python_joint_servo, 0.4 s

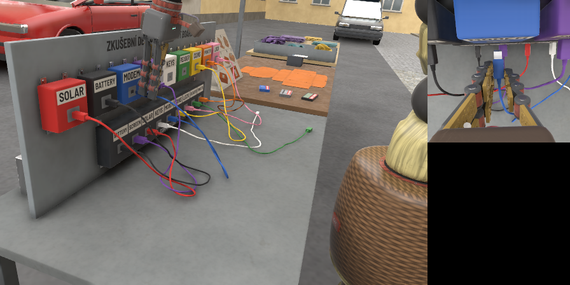R joints -5 18 22 73 -5 57 23, 725 33 222, 18 -7 -98, -28 -96 1, 15. Torso joints 107. Base. Camera 539 814 435, 3 -92 -39, -99 -7 8
arm.servo_j([-0.079, 0.306, 0.386, 1.269, -0.096, 1.000, 0.401])
arm.gripper.move(0.015)
torso.move(0.107)
base.move(0.000, 0.000, 0.000)

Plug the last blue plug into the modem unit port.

arm.servo_j([-0.076, 0.302, 0.389, 1.273, -0.097, 0.989, 0.399])
arm.gripper.move(0.006)
